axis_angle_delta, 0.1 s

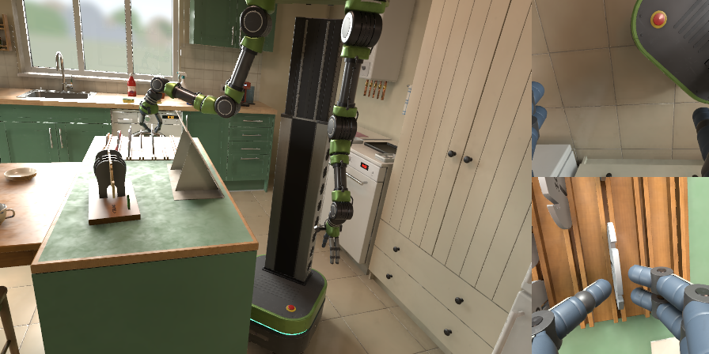R 185 -714 1014, -24 -5 -97, -69 71 13, 15, tips 0 -17 145, 12 16 146, -12 16 147. L 145 266 629, 8 5 -100, -82 -56 -10, 126, tips 0 75 145, 12 -74 147, -12 -74 147. Base. Camera 1456 514 1427, -86 -39 -34, -44 89 9

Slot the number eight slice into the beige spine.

right position: 0.1 0.1 -0.2; rotation: 0.23 0.71 -0.67 0.7; gripper: 1.5; thumb: 0.0 0.0 0.0; index: 0.0 0.0 0.0; middle: 0.0 0.0 0.0
base: 0.0 0.0 0.0
